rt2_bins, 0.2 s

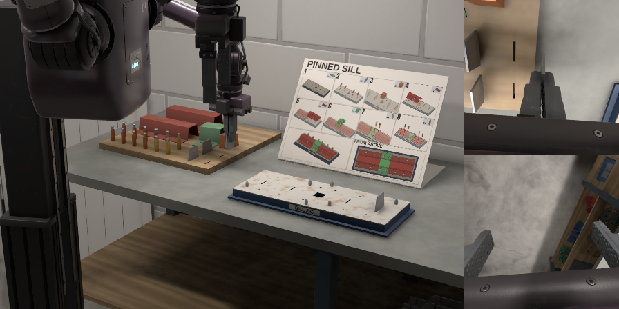R 348 -272 429, 0 0 -100, 0 100 0, 110. L 226 502 84, 1 0 -100, 91 -41 1, 2. Base. Camera 593 -1474 746, -17 93 -33, 98 18 -1

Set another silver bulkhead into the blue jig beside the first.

0 129 128 128 128 128 128 0 159 103 131 128 128 128 255 128 128 128
